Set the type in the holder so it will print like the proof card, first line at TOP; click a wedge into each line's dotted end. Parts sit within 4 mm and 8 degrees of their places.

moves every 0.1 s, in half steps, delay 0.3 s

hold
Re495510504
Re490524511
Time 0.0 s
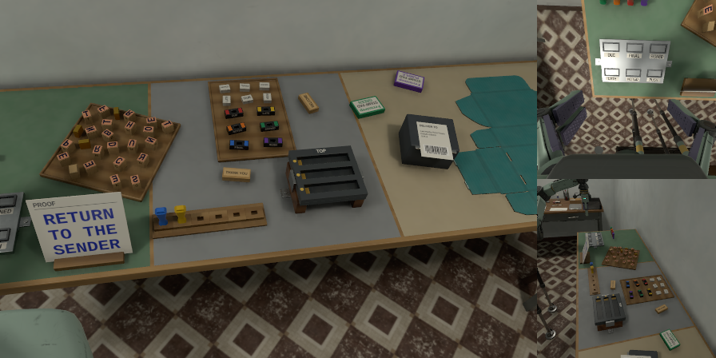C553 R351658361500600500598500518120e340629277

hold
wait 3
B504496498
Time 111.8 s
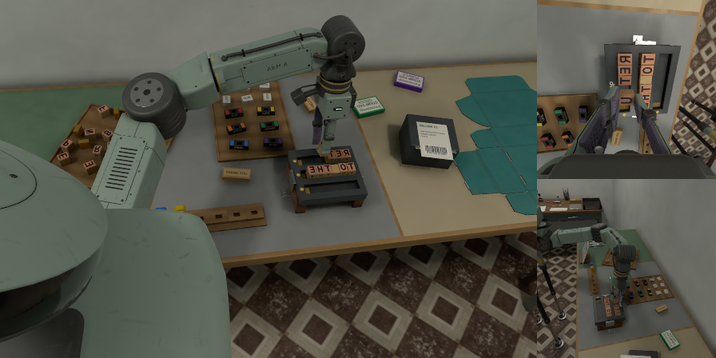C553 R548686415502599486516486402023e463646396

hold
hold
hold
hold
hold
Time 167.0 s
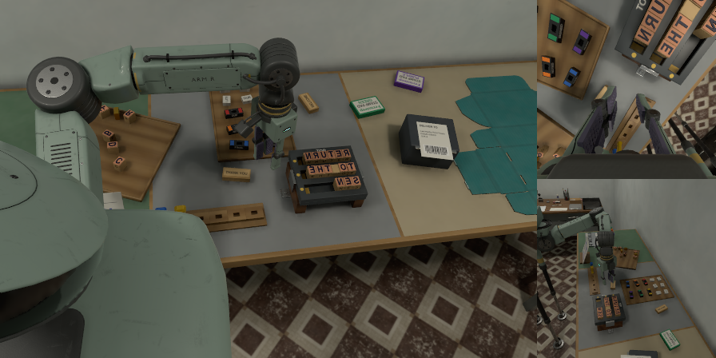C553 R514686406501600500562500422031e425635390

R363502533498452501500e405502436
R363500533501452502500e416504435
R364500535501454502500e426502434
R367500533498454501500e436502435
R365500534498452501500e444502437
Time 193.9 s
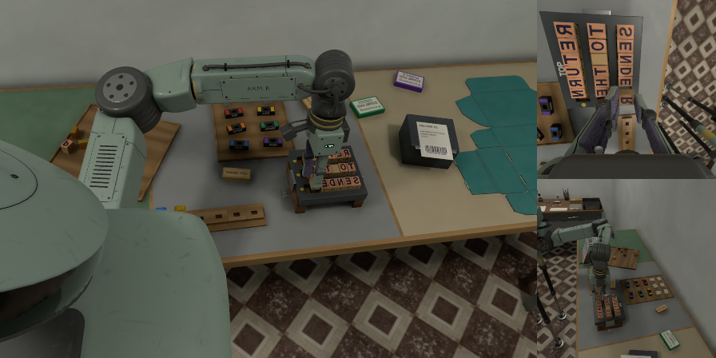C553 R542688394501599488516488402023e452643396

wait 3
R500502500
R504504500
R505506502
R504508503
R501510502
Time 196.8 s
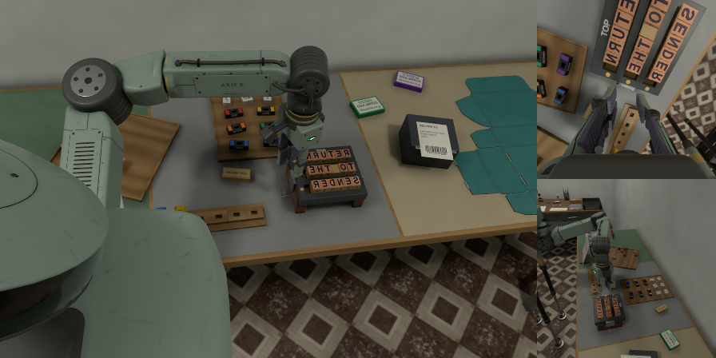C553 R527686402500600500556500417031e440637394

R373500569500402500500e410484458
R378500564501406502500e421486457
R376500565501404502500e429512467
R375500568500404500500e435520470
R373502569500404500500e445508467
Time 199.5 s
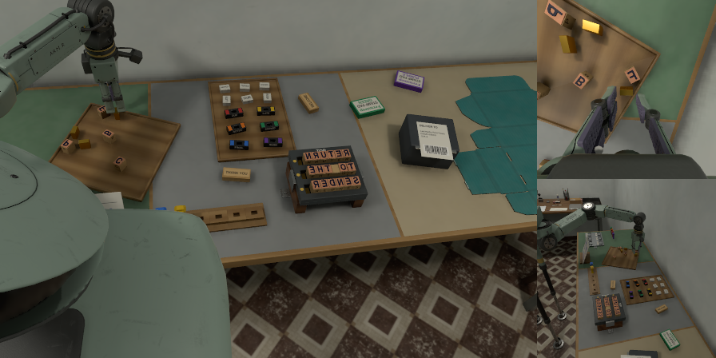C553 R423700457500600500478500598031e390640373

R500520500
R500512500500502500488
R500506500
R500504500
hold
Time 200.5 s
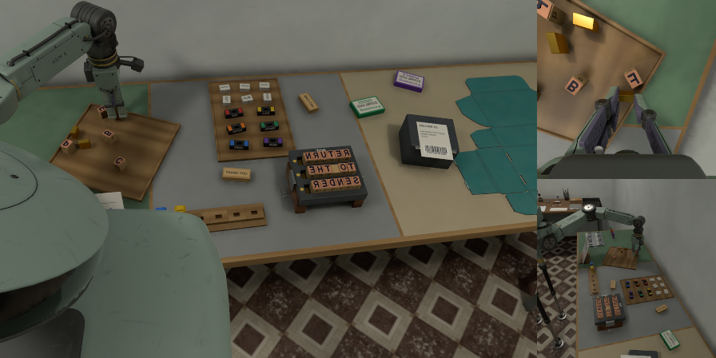C553 R423706457500600500479500598023e389643373

R549406473502538499500e510454490
R579422456501562502500e510460490
R604450444503582501500e508472493
R614478438502592499500
R621496434501596497500
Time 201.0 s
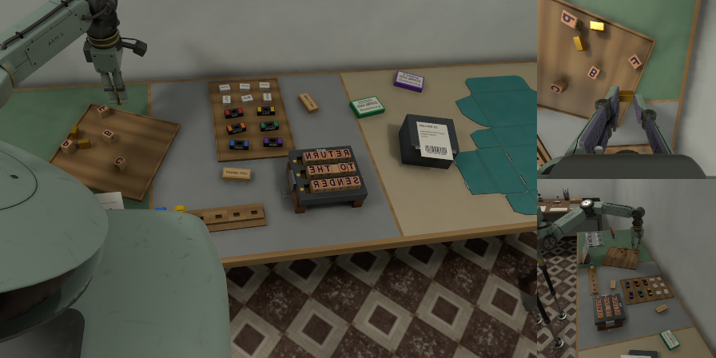C553 R432687451500600501505499600023e391633370

R622502432501596497500e515512519
R622502432501598497500e523510524
R623500433501598497500e529516532
R623500433500598496500e540518539
R620500433500596496500e548518542
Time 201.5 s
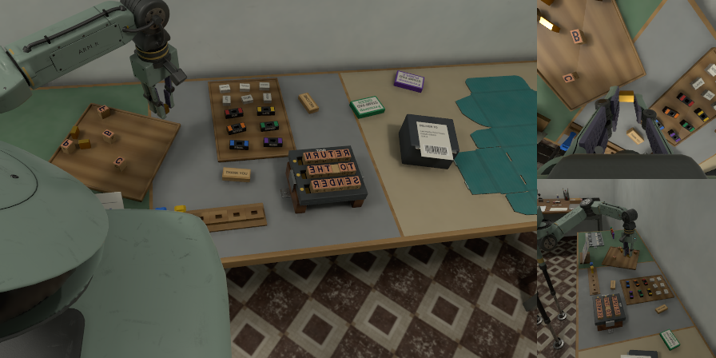C553 R460684436502600503573497569023e393633372

R620500433500596496500e558520546
R621500434500596496500e570518548
R621502434498596497500e582520548
R622500432498598497500e593520547
R619500434498594497500e601520542
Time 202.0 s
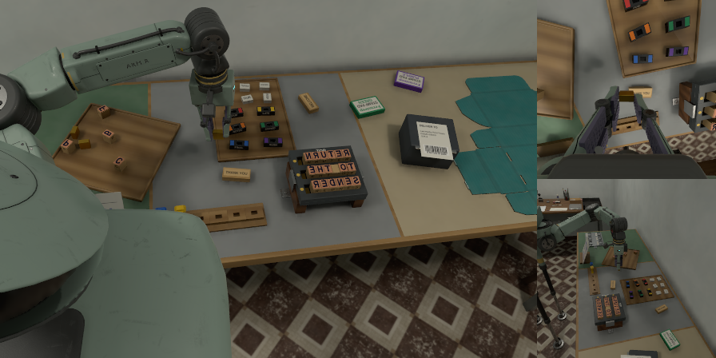C553 R492684419506600500599494487023e404637382

R617500435496594497500e607520536
R613500437496592497500e614516528
R605500441496584497500e611510518
R574500456499560498500
R547502474499538498500
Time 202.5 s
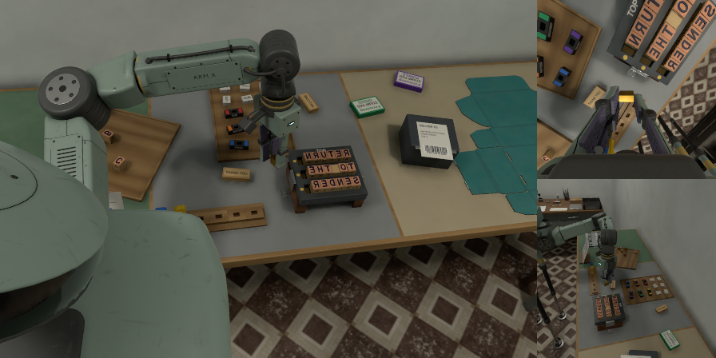C553 R523684401505600492553490416023e430642394

R521510488499518498500
R507516496
R500520500
R498520501500500500500
R498516501
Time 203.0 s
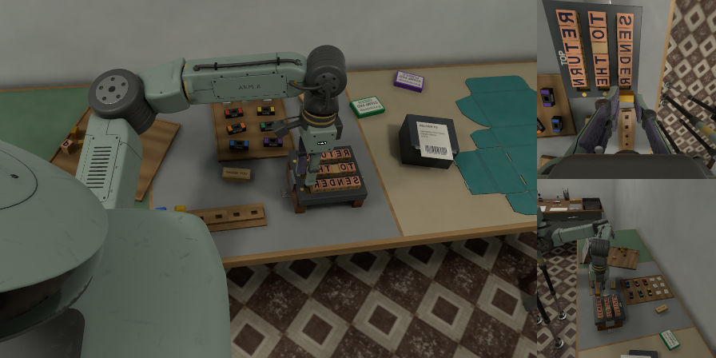C553 R538685393501599489515489402023e449644396

R500508500
hold
R500500500
hold
hold
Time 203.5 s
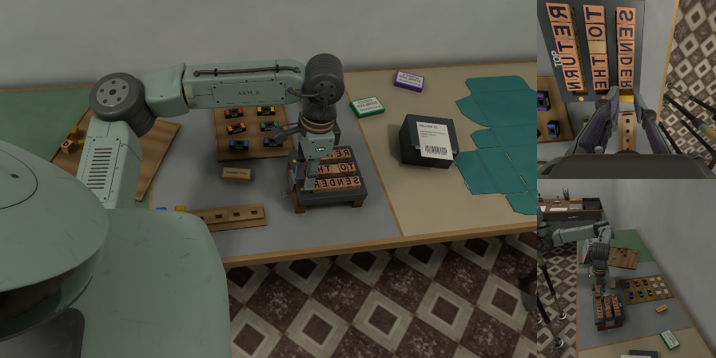C553 R538689393502599489515489402023e449647397

hold
R503502501
R504504503
R504506503
R503508501
R500508500
R498508501502500499500
R498508501504500500500
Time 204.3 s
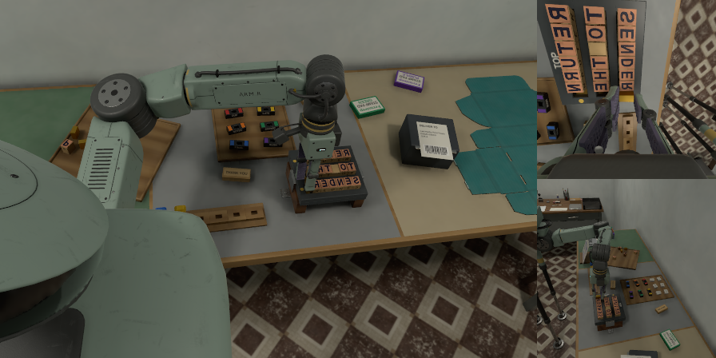C553 R539690393502599489515489402023e449647397

R501508497510500501500
R503508496514500504500e503482496
R501508497515500503500
R501506497510500501510
R499504498504500500504
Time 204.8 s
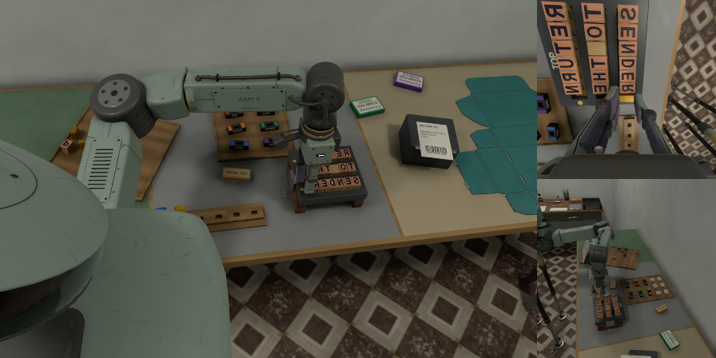C553 R539692393501600494515494401023e449648397

R500504500
R500500500
hold
hold
hold
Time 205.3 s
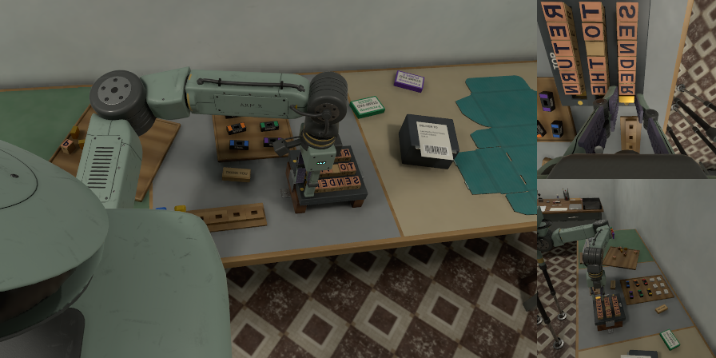C553 R539693393500600500515500401027e449645397

R496492500
R492484498
R487482498
R485486497500500500473
R486490496
R493496495
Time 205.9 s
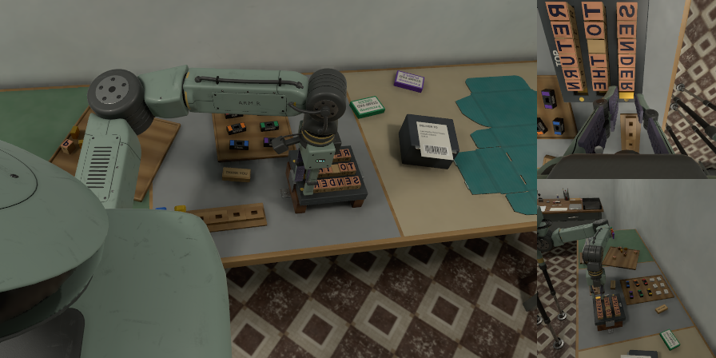C553 R538691392500600500515500401027e448645397

R498500492
R501504493
R502506495
R501510497
R500512500
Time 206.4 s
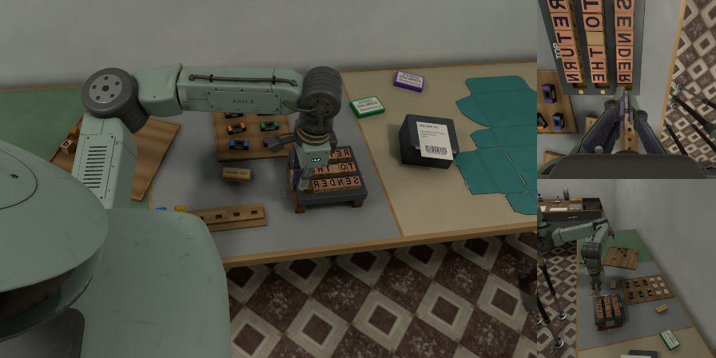C553 R535690391500600500515500401000e446644396

R500512500
R500510500
R500512500
R500516500
R500520500
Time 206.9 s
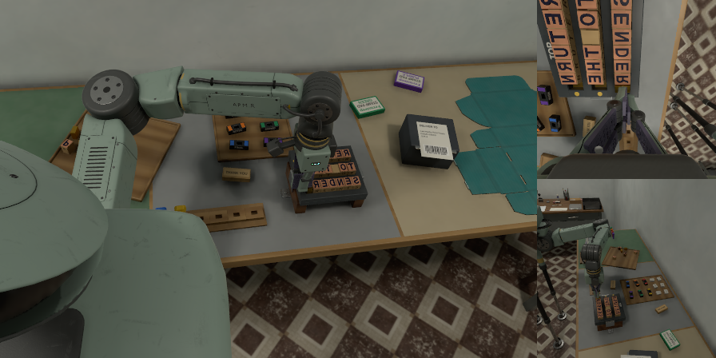C553 R535692391500600500515500401000e446645397

R500524500
R501526502499500503500e500502500
R500526500
hold
hold
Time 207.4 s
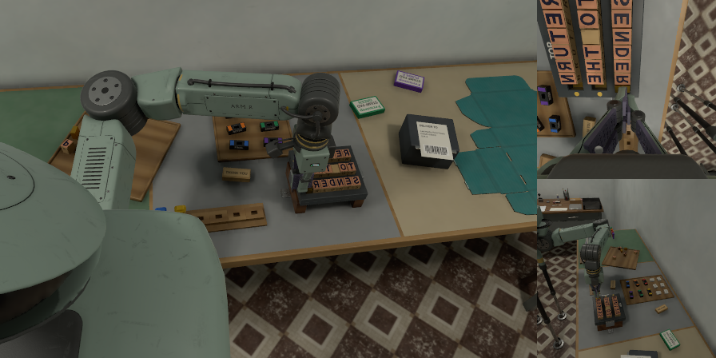C553 R535692391501600501516501401000e446645397

R501514502
R498498501
R489478504
R474460510498502501531
R443468521
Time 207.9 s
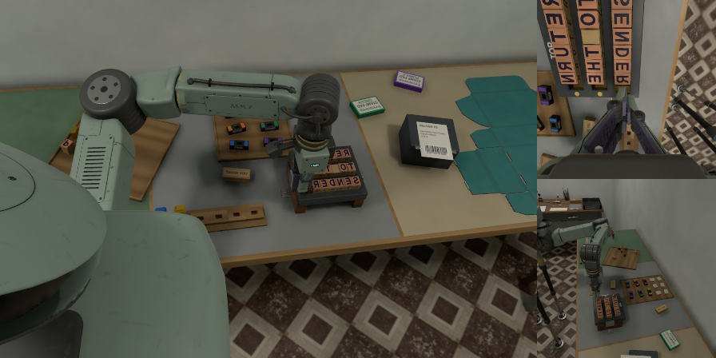C553 R535692391501600501516501401000e446644396

R408486533500504500500e415500491
R385500541500504500500e389504482
R374500545500506500500e378484465
R368500546499506503500e377486456
R371500544499506503500e390502454
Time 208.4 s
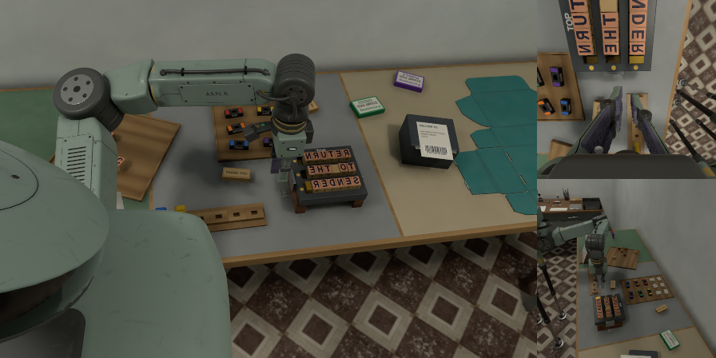C553 R521686396501600500513500401017e435643395

R372500546e398516452
R371500547500504500500e401494438
R369500548500506500500e407488433
R368500546501506502500e422502438
R371500547499506503500e432504440
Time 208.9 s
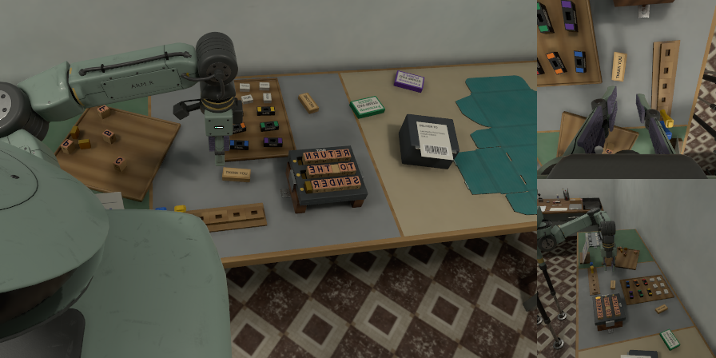C553 R483686409501600500508500400031e399643381

R371500547e441486435
R371500547501504502500e451488440
R370500545501506502500e456508449
R372500546501506502500e463518459
R372500546501506502500e472514465
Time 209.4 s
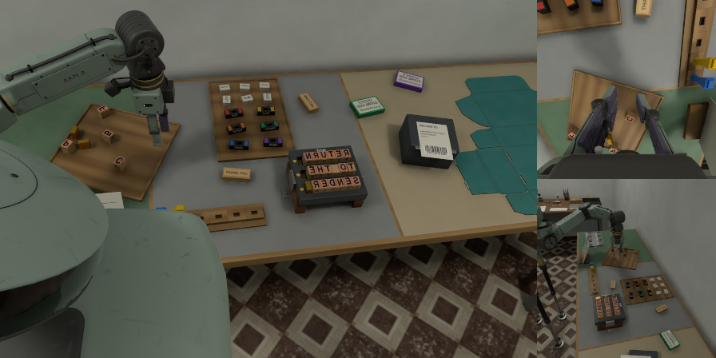C553 R449686421501600500504500400031e381642364

R372502546501506502500e478512473
R371504547501506502500e487486473
R382512543e492486482
R401520537501504502500e495500491
R434538525e494516497
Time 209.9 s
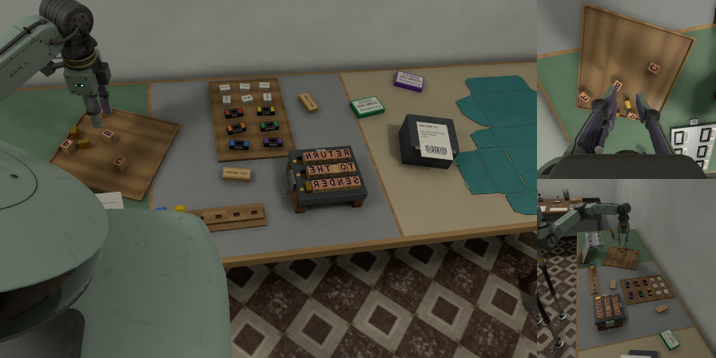C553 R418686432501600500499500400031e374645356

R465550515
R490550506
R499544503
R501530502
R500516500
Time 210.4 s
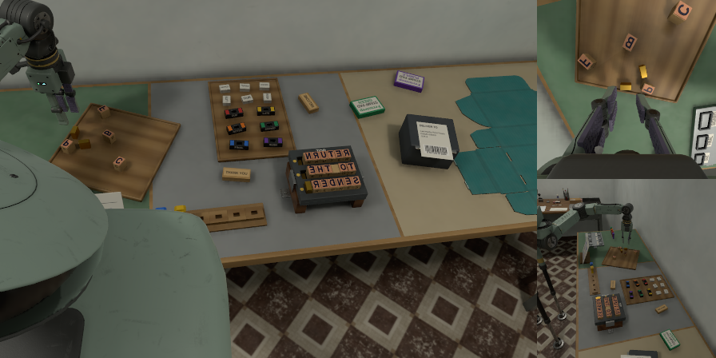C553 R399696439500600500496500400031e372648353

hold
hold
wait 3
R503508501500504500500
R505516502500506500500
R505524502
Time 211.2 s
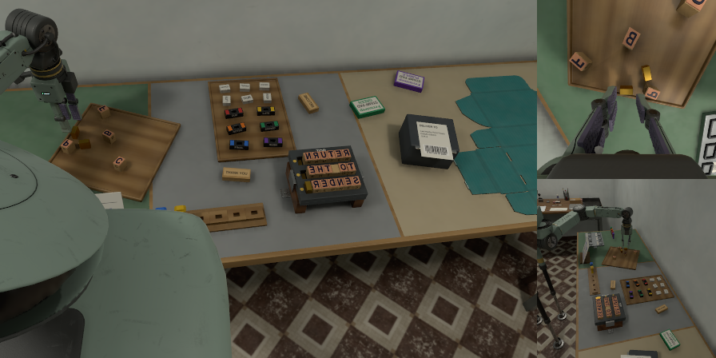C553 R399700439500600500496500400031e372650353

R503524501e498506497
R500520500
R497512499500500500488
R500506500
R500504500
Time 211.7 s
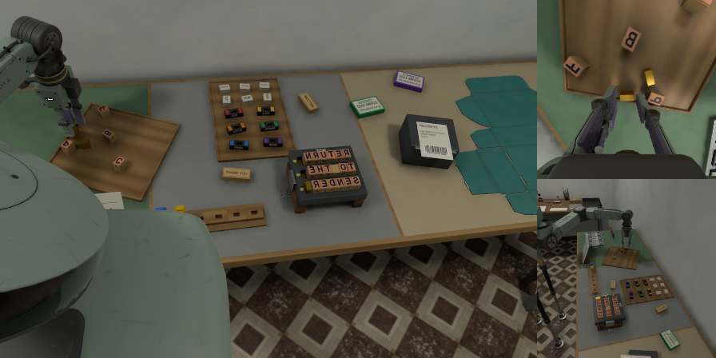C553 R400705439500600500494500400031e371652354

hold
hold
R500490500500500500495
R502472499
R508440498
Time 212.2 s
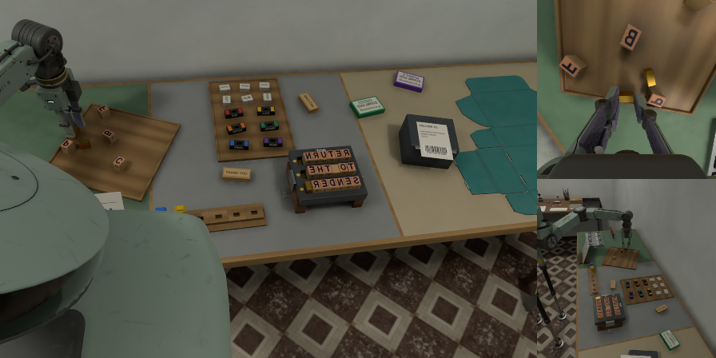C553 R399706439500600500494500400023e371653353

R522414495e512454505
R552410487498498501500e518450511
R584422478497496499500e522452515
R610452471496494500500e524464519
R621478467496494500500e525476525
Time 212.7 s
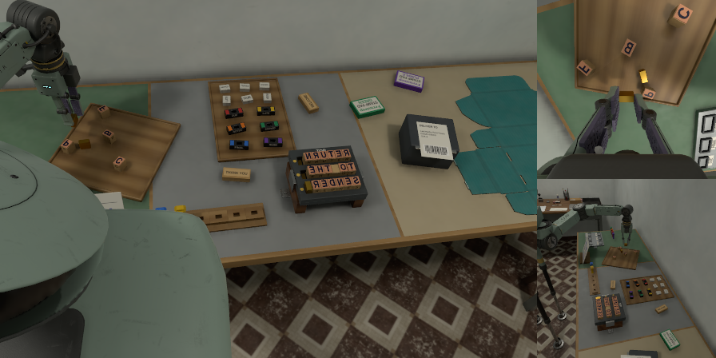C553 R403693438500600500494500400023e373647354

R629494465496494500500e529482532
R627500468496494497500e532486537
R628502467496494497500e537490541
R628500467496494497500e546486545
R632500465497494499500e552486549
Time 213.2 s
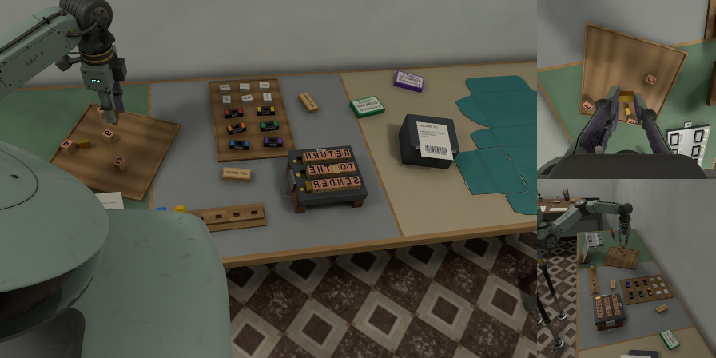C553 R433684430499600498499498400023e379638359

R630500466497494499500e560482549
R630500466496494497500e568484552
R630500466496494497500e574486550
R630500466496494497500e581488551
R628500467497494499500e585488546
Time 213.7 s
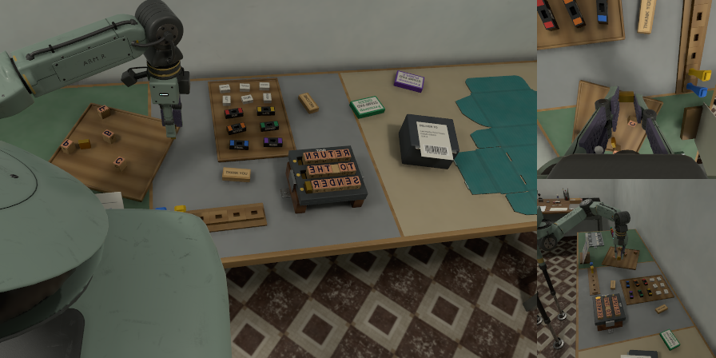C553 R467684422500600495504495400023e392634371

R626498466497494499500e589502549
R627500465497494499500e595520550
R628500467496494497500
R630502466496494497500
R622500468499494498500e603498520
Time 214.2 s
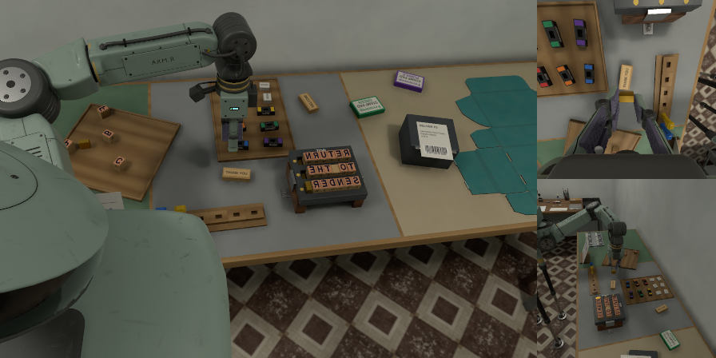C553 R500684413500600492510492401023e414631385

R613500469499496498500e598494512
R581500477499496498500
R550502488
R521508497
R506514499
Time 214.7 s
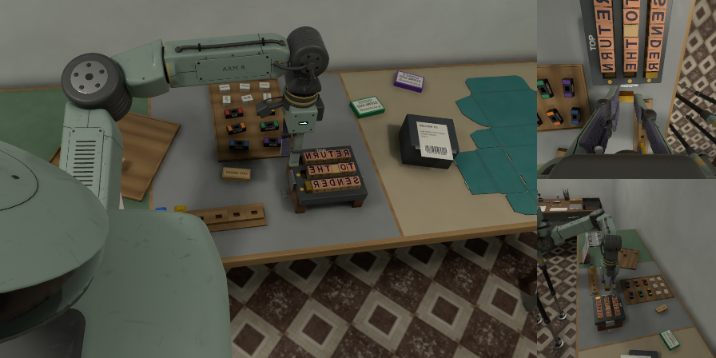C553 R532684404501599489514489402023e441633393

R500520500
R498520501
R498516501
R498508501
hold
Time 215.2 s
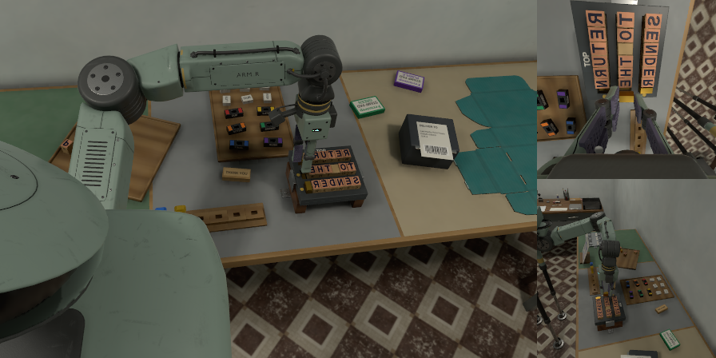C553 R537687403502599489515489402023e447635394

R500500500
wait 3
R503500501
R504504500
R504506500
R503508501
R501508502
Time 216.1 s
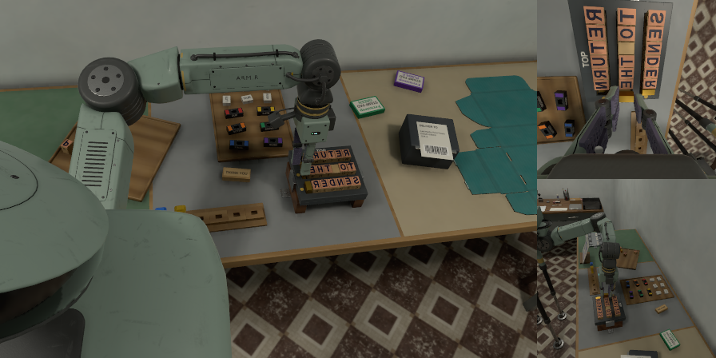C553 R537689403502599489515489402023e447636394

R499510503
R498508501504500500500e499492498
R499508498510500501500
R500508496514500501500
R500508496515500503500
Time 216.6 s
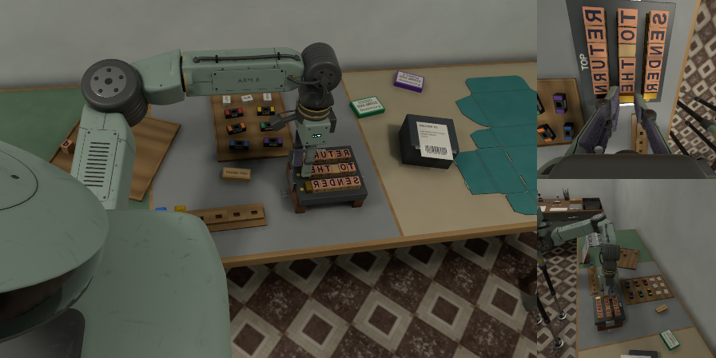C553 R537691404502599489515489402023e447638395

R501504497510500501510
R502502499505500502504
R500502500
hold
hold
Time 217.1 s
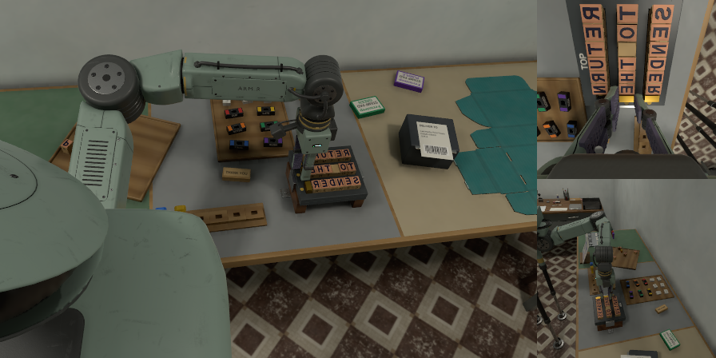C553 R537693403500600500515500401024e447634393

hold
R497492499
R493486499e492506502
R486482499e486512503
R482486496500500500473e484514504
R487490493
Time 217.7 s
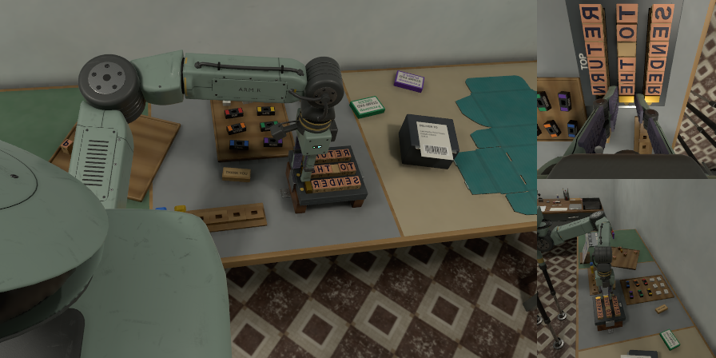C553 R537693403500600500515500401027e447634393

R493496492
R498500492
R501504493
R502506495
R502510499
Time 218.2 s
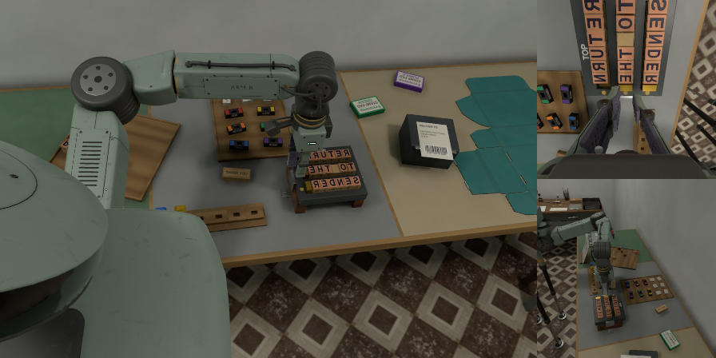C553 R534690402500600501515501401015e444636394

R500512500
R500512500
R500510500
R500512500
R500516500
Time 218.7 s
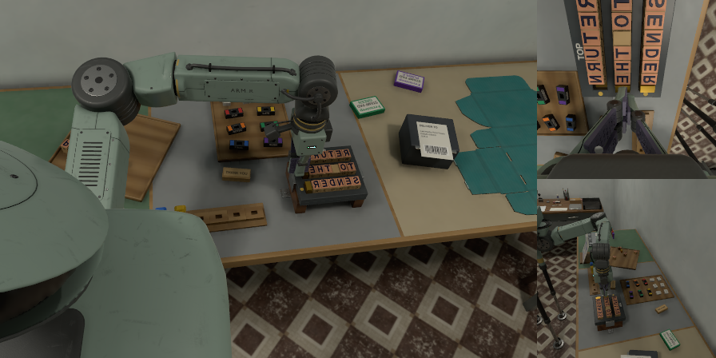C553 R534692401500600500515500401000e444637394

R500520500
R499524503
R501526502
hold
hold
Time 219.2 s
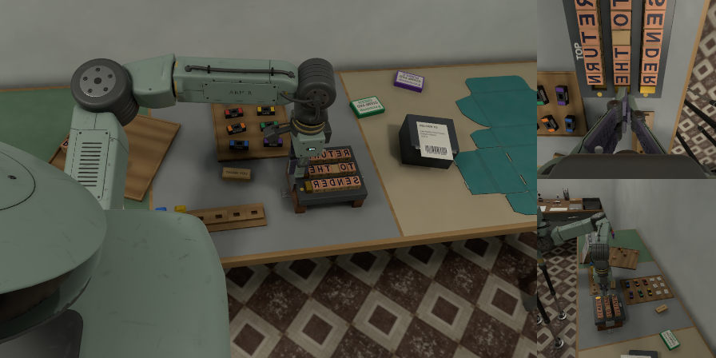C553 R534692400501600501515501401000e444637394

R501514502
R498500501
R489478504497504502500e493486495
R473460508498510501533
R438466516500520500500
R406488525500530500500
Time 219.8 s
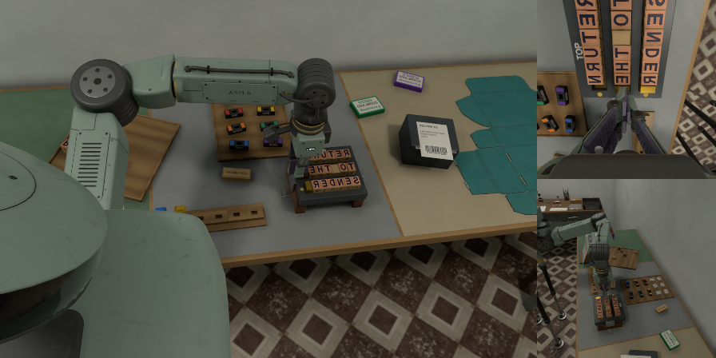C553 R534692400501600501515501401000e444638394

R382500534498538501500e392514483
R369500536499544503500e385518475
R365500537501546502500e386526468
R368502535500546500500e393528461
R365500537498546501500e397530455
